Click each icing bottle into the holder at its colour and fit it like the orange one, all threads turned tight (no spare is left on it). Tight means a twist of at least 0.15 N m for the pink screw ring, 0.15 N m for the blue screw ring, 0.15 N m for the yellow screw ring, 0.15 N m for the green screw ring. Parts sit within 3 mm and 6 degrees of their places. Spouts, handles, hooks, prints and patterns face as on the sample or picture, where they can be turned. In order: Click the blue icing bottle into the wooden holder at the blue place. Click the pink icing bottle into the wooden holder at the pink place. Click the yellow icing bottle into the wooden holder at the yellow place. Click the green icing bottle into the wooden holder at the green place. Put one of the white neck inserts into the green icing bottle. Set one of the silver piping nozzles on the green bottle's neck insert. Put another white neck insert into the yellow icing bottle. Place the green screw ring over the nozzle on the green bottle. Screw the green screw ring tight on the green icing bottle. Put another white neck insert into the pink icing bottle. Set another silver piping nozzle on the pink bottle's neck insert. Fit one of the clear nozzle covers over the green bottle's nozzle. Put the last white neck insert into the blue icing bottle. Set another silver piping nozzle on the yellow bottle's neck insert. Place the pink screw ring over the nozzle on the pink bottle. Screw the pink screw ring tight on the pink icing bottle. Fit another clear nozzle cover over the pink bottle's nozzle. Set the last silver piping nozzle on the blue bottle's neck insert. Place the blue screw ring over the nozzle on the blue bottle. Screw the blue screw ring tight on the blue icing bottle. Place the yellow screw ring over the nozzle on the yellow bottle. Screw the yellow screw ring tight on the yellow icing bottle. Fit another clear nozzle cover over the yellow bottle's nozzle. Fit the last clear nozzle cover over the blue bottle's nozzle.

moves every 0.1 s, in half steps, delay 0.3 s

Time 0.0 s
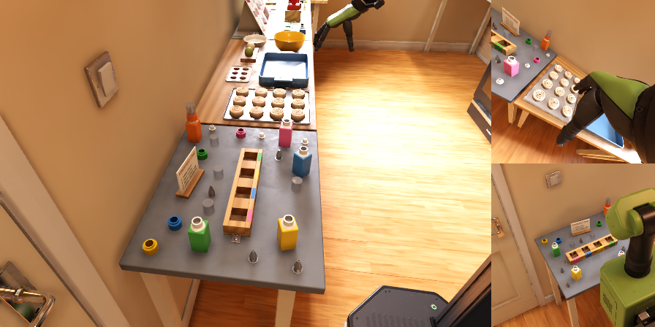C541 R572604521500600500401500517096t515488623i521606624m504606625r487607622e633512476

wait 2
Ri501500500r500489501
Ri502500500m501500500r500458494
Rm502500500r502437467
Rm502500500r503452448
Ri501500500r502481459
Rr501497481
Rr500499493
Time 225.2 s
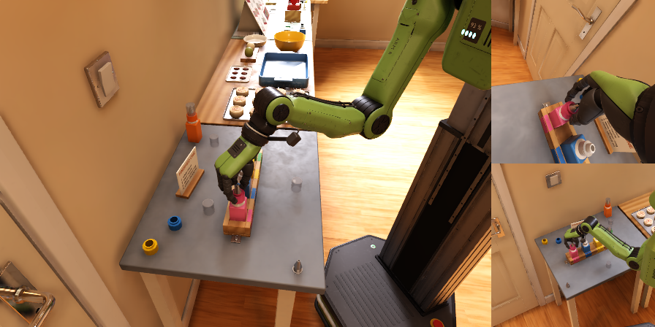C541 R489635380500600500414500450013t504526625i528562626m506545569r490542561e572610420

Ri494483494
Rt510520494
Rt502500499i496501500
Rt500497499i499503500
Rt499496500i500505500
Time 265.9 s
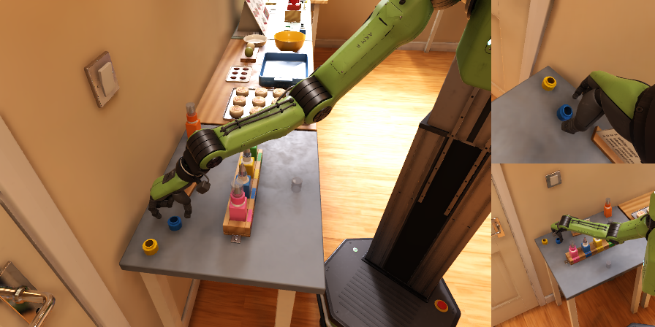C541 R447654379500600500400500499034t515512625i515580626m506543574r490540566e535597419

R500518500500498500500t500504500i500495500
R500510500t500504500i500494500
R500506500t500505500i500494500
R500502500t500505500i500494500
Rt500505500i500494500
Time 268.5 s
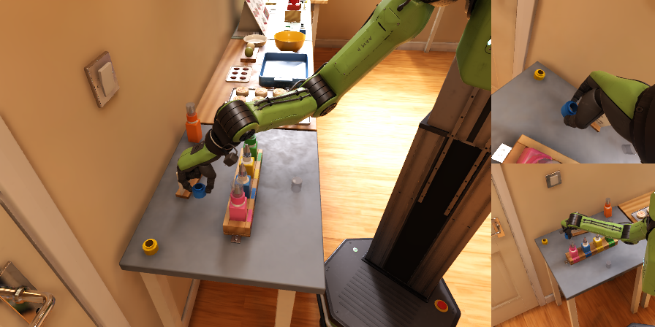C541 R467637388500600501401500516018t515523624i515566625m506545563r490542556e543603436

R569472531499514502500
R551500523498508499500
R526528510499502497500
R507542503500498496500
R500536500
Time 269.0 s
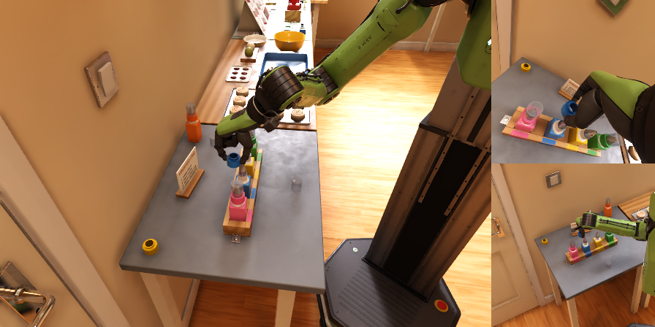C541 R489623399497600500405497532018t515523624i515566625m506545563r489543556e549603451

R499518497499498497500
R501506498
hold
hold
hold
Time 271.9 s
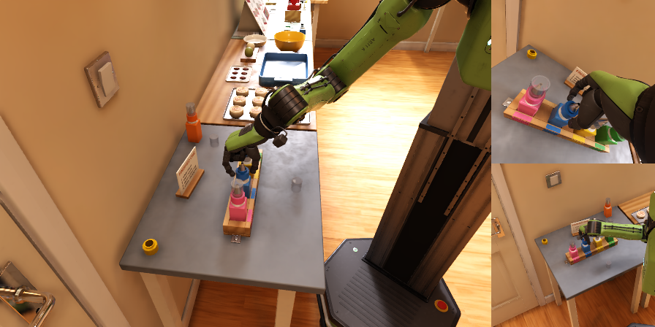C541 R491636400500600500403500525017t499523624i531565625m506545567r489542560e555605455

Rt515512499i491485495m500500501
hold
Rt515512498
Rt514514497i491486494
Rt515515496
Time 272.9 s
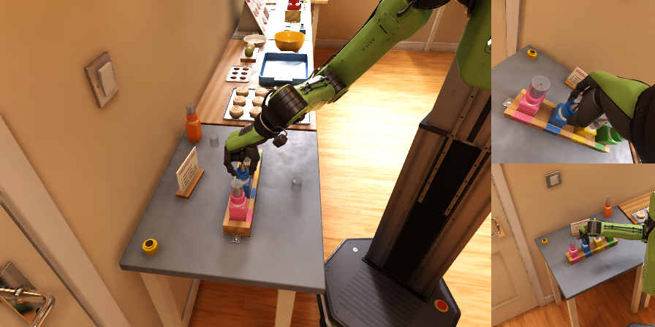C541 R491636400500600500403500525017t510523625i521565626m506545569r489541561e555605455

Rt501498499i498502500
Rt500496499i499504500
Rt498497500i501503500
Rt491499500i507501500
Rt485503500i514497500
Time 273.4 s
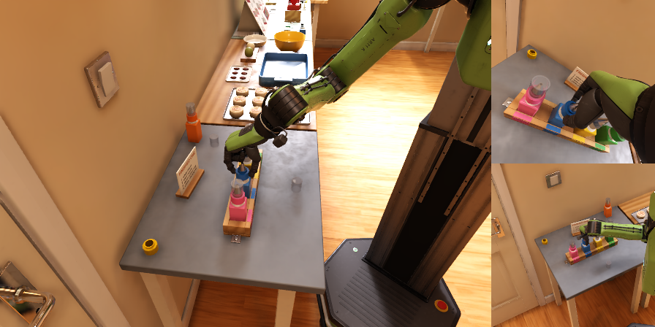C541 R491636399500600500403500525021t517520624i515569626m506545570r489541562e555605455

Rt483507500i516493500
Rt489508500i510492499
Rt500512500i501489498
Rt510516499i493485496
Rt513517498i490483495
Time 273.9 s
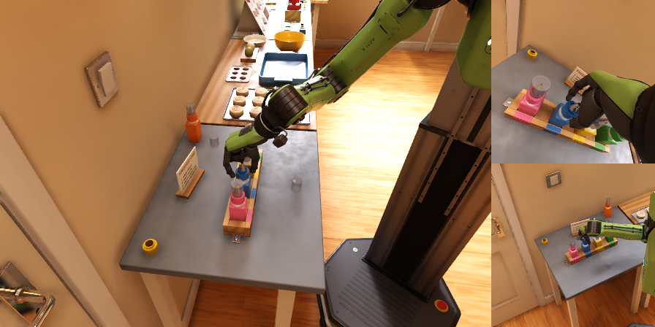C541 R491636399500600500403500525017t499523625i531565626m506545570r489541562e555605455

Rt515512499i491486495
Rt515512498
Rt515513498i493485494
Rt514515496i492485493
Rt514516496
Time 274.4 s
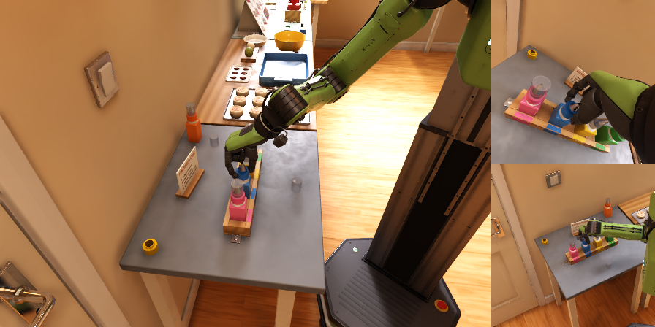C541 R491635399500600500403500525011t502527625i529561626m506545570r489541562e555605455

Rt514517495i493484493
Rt512519494i494483493
Rt511520494i496482494
hold
Rt501499499i499501500
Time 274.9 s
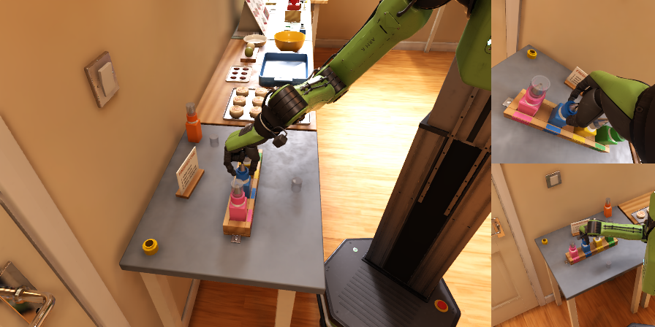C541 R491636400500600500403500525017t511523625i521565626m506545570r489541562e555605455

Rt500496500i499504500
Rt499496500i499504500
Rt494498500i504502500
Rt487501500i512499500
Rt483505500i516494500
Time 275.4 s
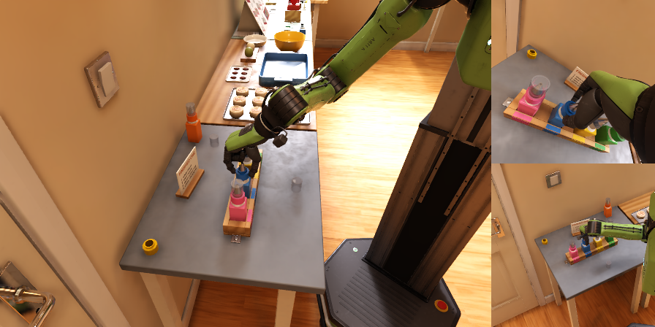C541 R491636400500600500403500525022t517520625i515569625m506545570r489541562e555605455

Rt485507500i513493500
Rt495510500i504491499
Rt506515499i495486497
Rt513518498i491483495
Rt515512499
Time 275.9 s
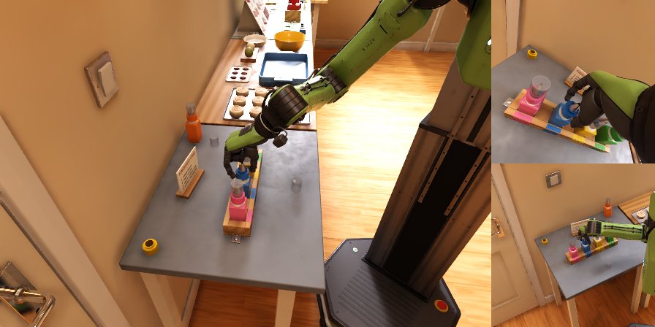C541 R491636399500600500403500525013t497526625i532562625m506545570r489541562e555605455

Rt515512499
Rt515512498i491486494
Rt515513497i491485493
Rt515515496i491485493
Rt515517495i492484493
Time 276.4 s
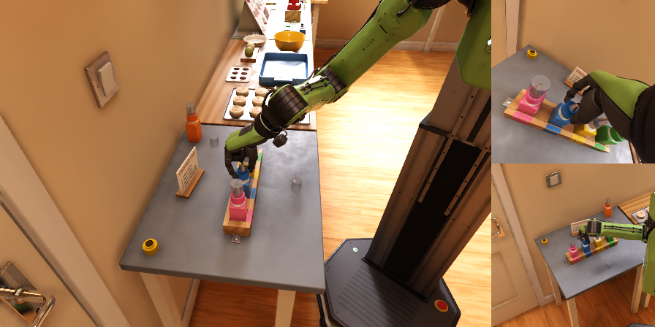C541 R491636400500600500403500525011t502527625i530561626m506545570r489541562e555605455

Rt515518495
Ri495482493
Rt509520494i498481494
Rt502500499i497500500
Rt500497499i500503500
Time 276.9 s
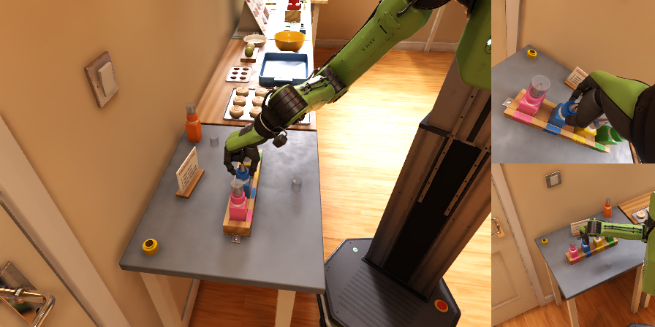C541 R491636400500600500403500525018t515523625i517566626m506545570r489541562e555605455

Rt500496500i500504500
Rt496497500i502503500
Rt490500500i509500500
Rt484504500i515496500
Rt483507500i515493500
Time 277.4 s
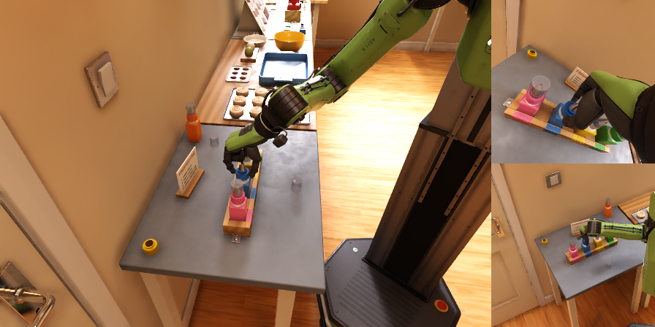C541 R491636399500600500403500525024t516519625i515570626m506545570r489541562e555605455

Rt491509500i508492499
Rt502513500i498488498
Rt511517498i492484495
Rt513517497i491483494
Rt515512499i492486495
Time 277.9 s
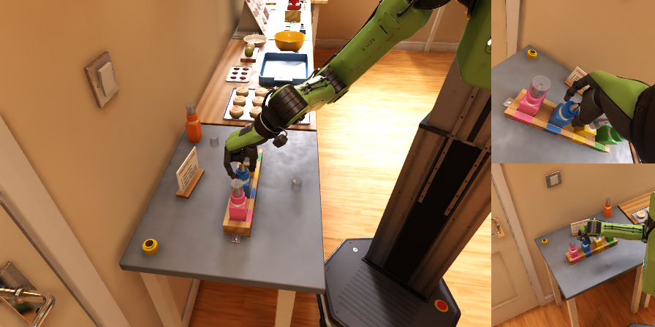C541 R491636399500600500403500525010t498528625i532561625m506545570r489541562e555605455

R500500500t515512499
Rt515512498i491486494
Rt515514496
Rt515516495i492484493
Rt514517495i493483493
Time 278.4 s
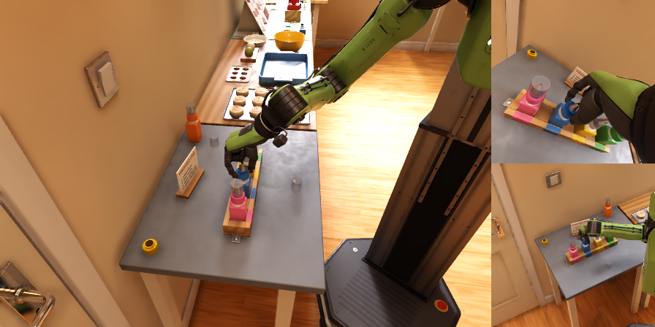C541 R491636399500600500403500525012t503526625i528562626m506545570r489541562e555605455

Rt513519495
Rt511520494i497482494
Rt509521494
Rt502499499i499502500
Rt499496500i499504500
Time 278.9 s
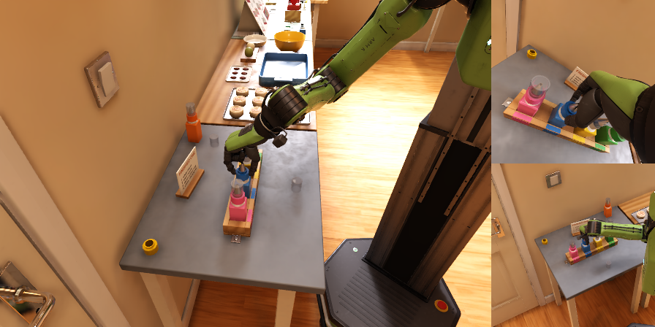C541 R491636400500600500403500525018t515522625i516566625m506545570r489541562e555604455

Rt497496500i500504500
Rt492498500i506502500
Rt485502500i513498500
Rt483507500i516494500
Rt488509500i512492500
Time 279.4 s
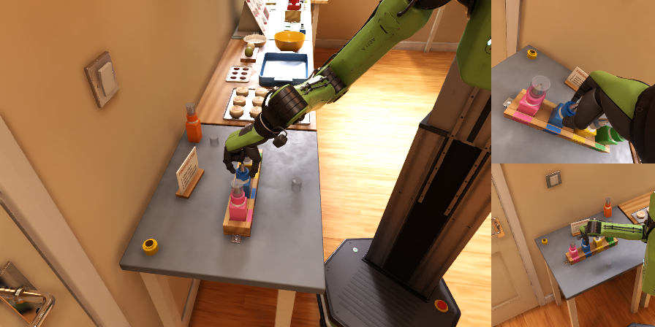C541 R491636399500600500403500525024t514518625i516570626m506545570r489541562e555605455

Rt498511500i503490499
Rt508515499i494485496
Rt512517498i490483494
Rt515512499i491485495
Ri492486495
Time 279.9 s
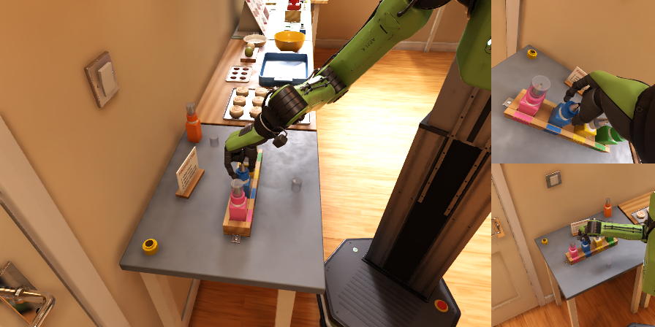C541 R491636399500600500403500525009t498528625i532560625m506545570r489541562e555605455

Rt515512498i492486494
Rt515514496i492485493
Rt515515496i493484493
Rt514517495i493484493
Rt513519495
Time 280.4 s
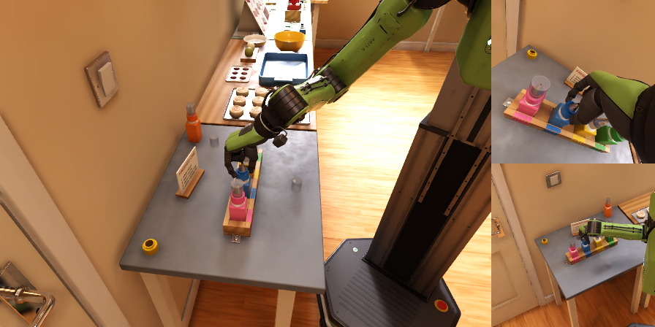C541 R491636400500600500403500525014t505525625i526563626m506545570r489541562e555605455

Rt512520494i496482494
Rt510521494
Rt503500499i497500500
Rt501497500i499503500
Rt499496500i499504500
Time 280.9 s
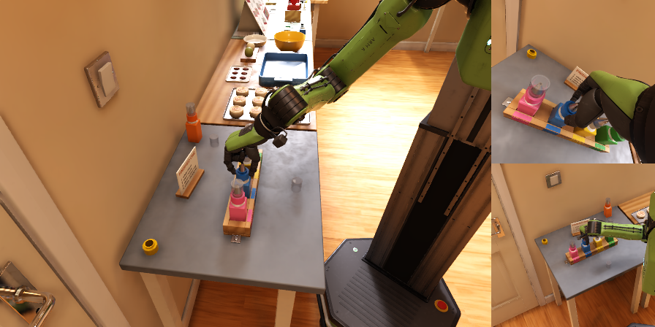C541 R491636400500600500403500525018t516523625i516566626m506545570r489541562e555605455

Rt495498500i503502500
Rt488501500i510500500
Rt483505499i515495499
Rt485507499i515493499
Rt494509500i507491499
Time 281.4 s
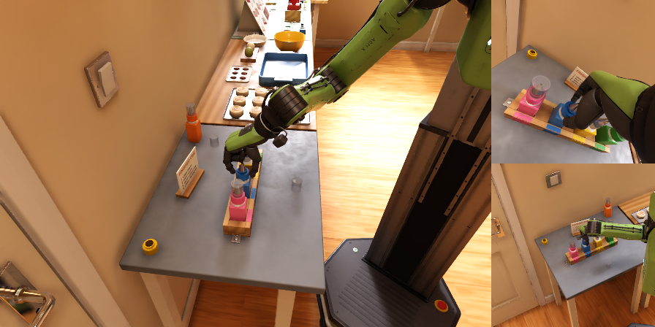C541 R491636399500600500403500525024t513519625i517570626m506545570r489541562e555605455

Rt504513500i497488498
Rt512517499i491483496
Rt515512499i491485495
Rt515512499i492486495
Rt515512498i492486494
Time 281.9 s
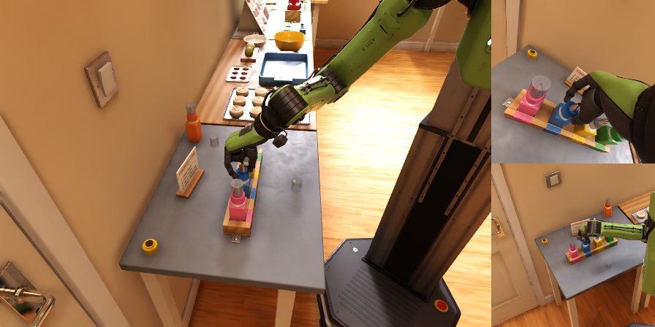C541 R491636399500600500403500525008t499529625i531560625m506545570r489541562e555605455

Rt514514497i492486494
Rt515515496i492485493
Rt515516495i492485493
Rt514517495i493484493
Rt513519495
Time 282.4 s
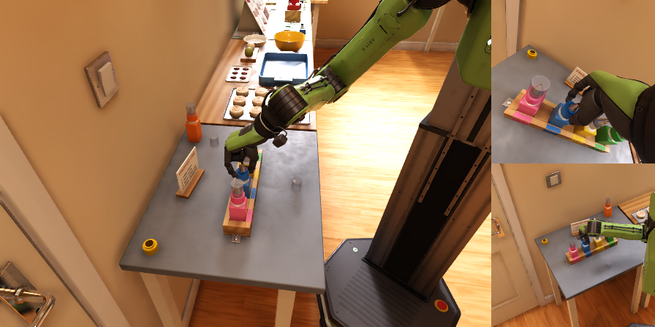C541 R491636400500600500403500525014t505525625i526563626m506545570r489541562e555605455

Ri498482494
Rt503501499i497500500
Rt502498499i498502500
R501500498t501496499i498504500
Rt499497500i501503500
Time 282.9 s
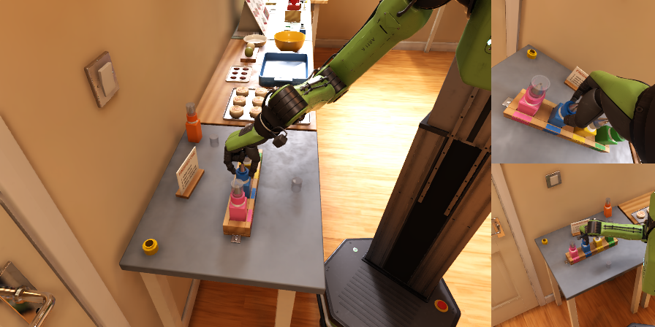C541 R491636400500600500403500525018t516522625i516566625m506545570r489541562e555605455

Rt491499500i507501500
Rt485504500i514497500
Rt483508500i516493500
Rt489509500i510492499
Rt500511500i501489498
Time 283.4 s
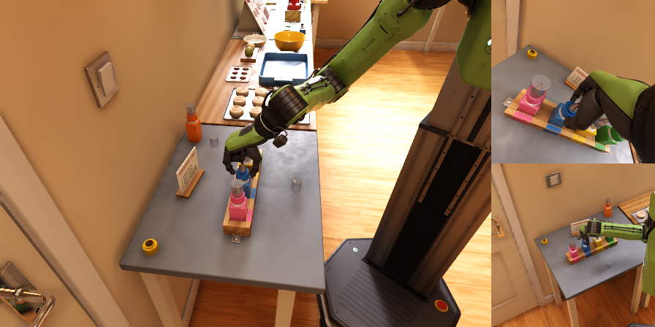C541 R491636399500600500403500525023t507519624i523569626m506545570r489541562e555605455

Rt510516499i493485496
Rt513517498i490483495
Rt515511499i492486495
Ri492486495
Rt515512498i492486494
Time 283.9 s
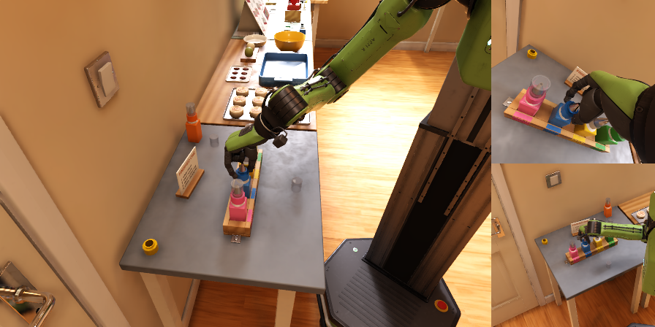C541 R491636399500600500403500525008t500530625i531560625m506545570r489541562e555605455

Rt515514496i492485493
R501500498500500500500t515515495i492485493
Rt514517495i492484493
Rt513518495
Rt511520494i497482494
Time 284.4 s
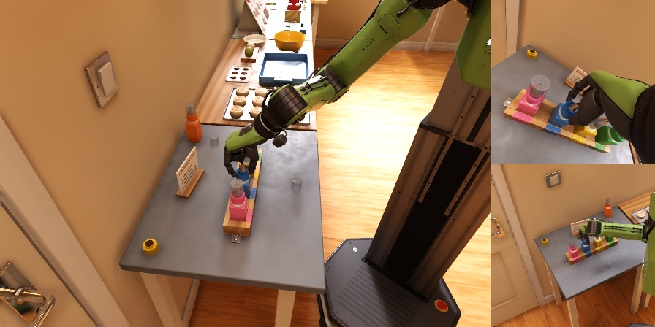C541 R491636400500600500403500525014t507525625i525563625m506545570r489541562e555605455

hold
Rt503499499i498502500
Rt501496500i498504500
Rt500496500i499504500
Rt494498500i504502500
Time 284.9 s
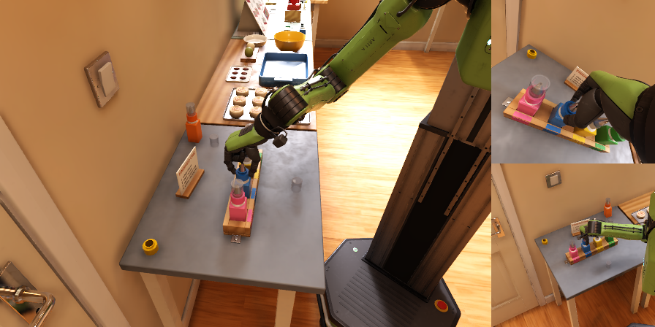C541 R491636400500600500403500525019t516522624i516566625m506545570r489541562e555605455

Rt487501500i512499500
Rt483506500i516495500
Rt486508500i514493500
Rt495510500i504491499
Rt506514499i495486497
